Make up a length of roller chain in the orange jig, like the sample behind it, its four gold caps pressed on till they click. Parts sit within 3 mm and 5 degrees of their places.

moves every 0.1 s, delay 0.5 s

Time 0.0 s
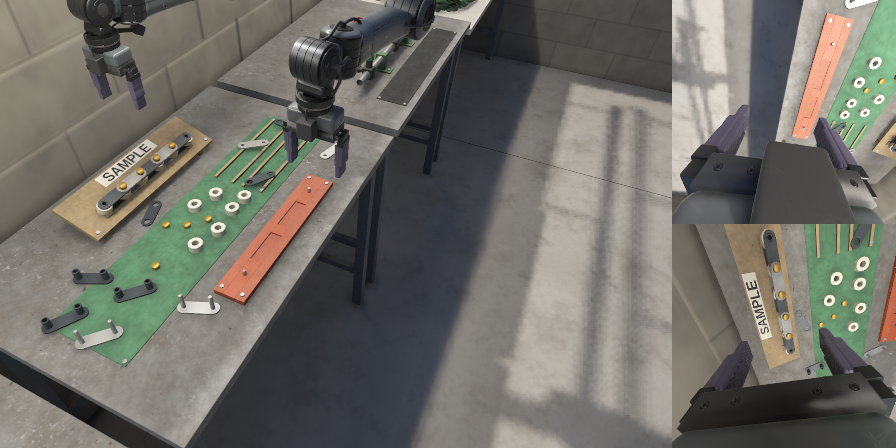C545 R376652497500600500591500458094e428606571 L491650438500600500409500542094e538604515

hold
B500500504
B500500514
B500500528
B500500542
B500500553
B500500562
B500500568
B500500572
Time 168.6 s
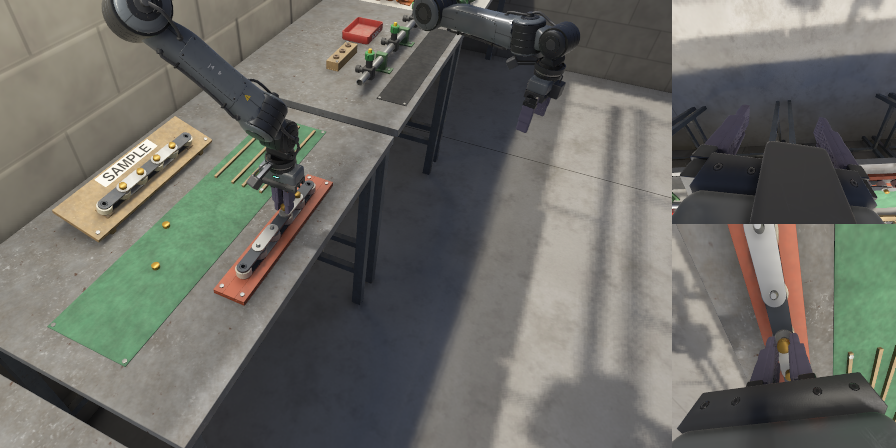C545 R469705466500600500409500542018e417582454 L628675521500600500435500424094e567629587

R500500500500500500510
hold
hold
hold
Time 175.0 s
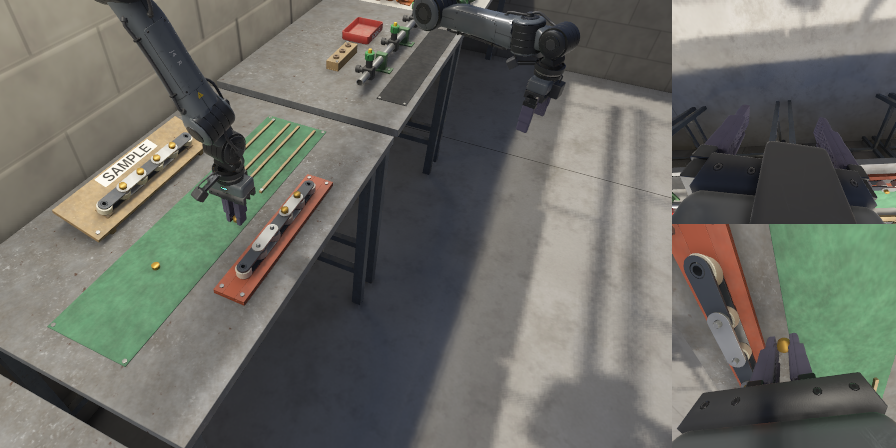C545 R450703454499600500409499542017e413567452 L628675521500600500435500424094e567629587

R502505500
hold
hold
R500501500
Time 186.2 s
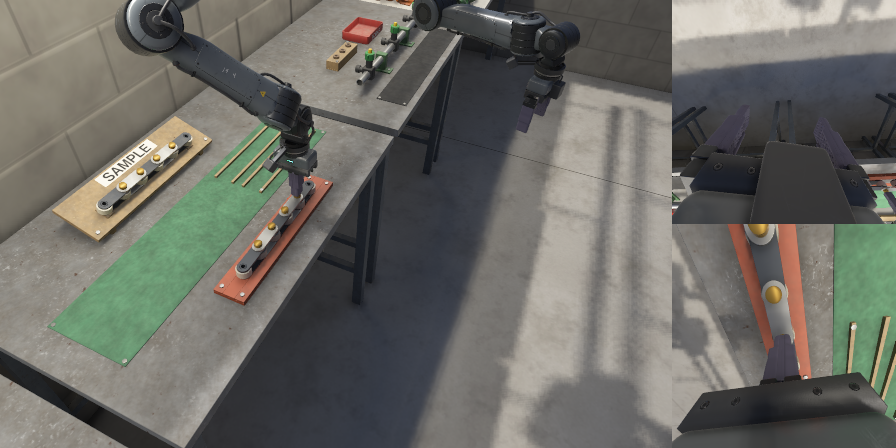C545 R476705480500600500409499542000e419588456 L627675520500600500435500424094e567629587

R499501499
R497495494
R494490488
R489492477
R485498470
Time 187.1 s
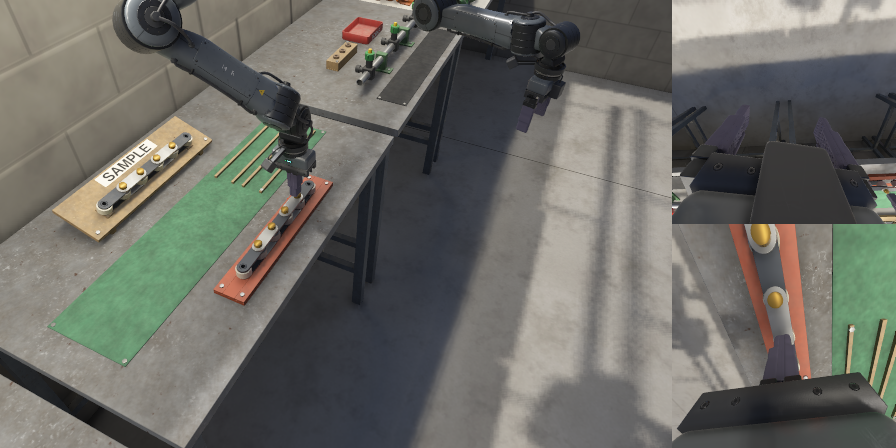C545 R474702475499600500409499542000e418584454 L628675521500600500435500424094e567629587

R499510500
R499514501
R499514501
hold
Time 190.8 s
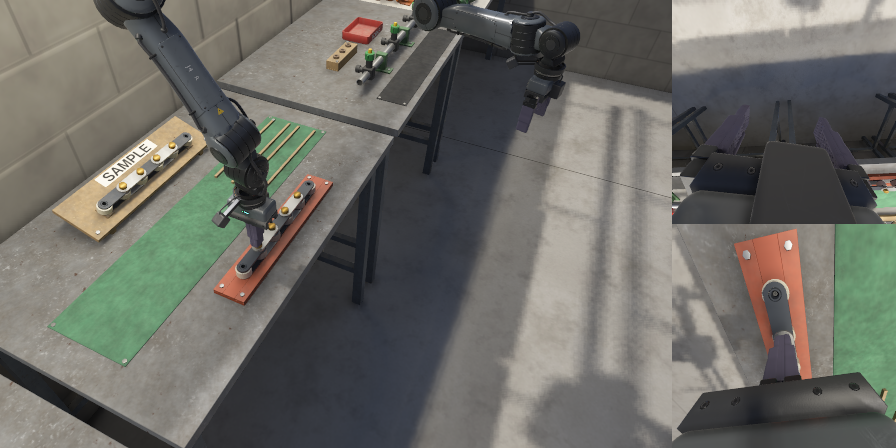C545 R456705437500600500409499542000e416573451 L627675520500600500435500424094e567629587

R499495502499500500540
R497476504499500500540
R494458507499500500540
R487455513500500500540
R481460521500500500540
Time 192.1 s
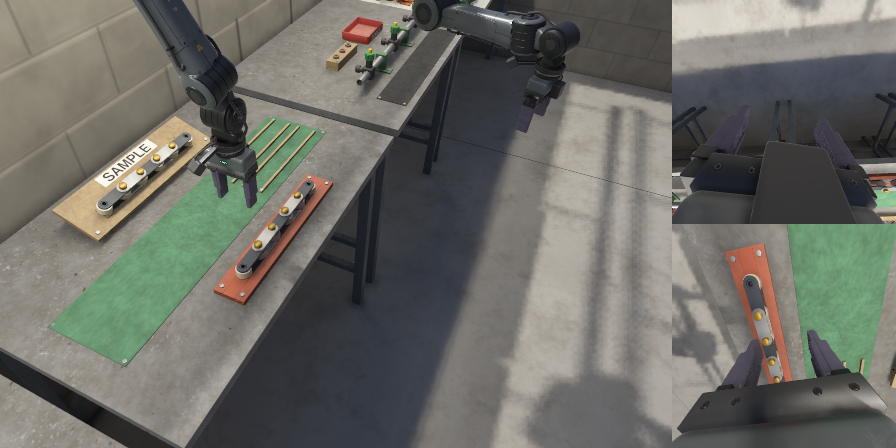C545 R443678450499600500409499542085e414538450 L628675521500600500435500424094e567629587

hold
hold
hold
hold
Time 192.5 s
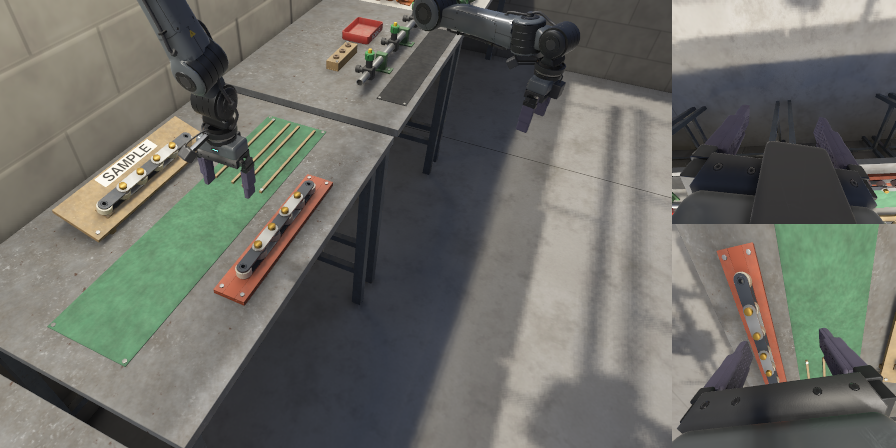C545 R442676451499600500409499542093e415536450 L628675521500600500435500424094e567629587

hold
hold
hold
hold
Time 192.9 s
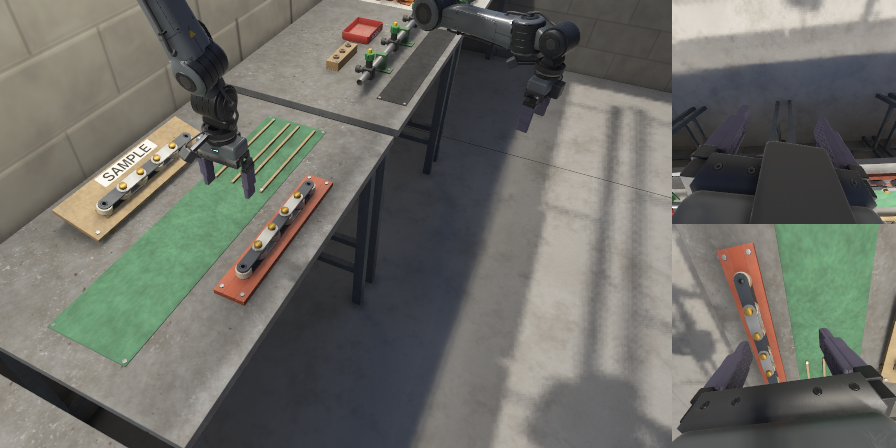C545 R442676451499600500409499542093e415536450 L628675521500600500435500424094e567629587

hold
hold
hold
hold
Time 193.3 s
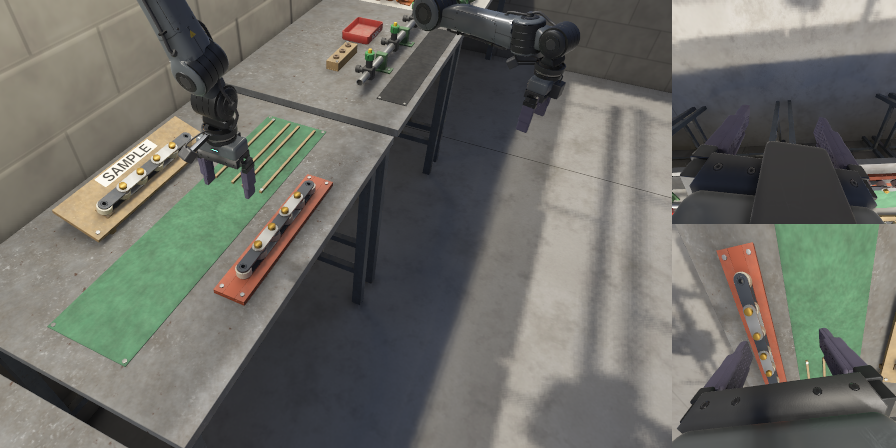C545 R442676451499600500409499542093e415536450 L628675521500600500435500424094e567629587

done
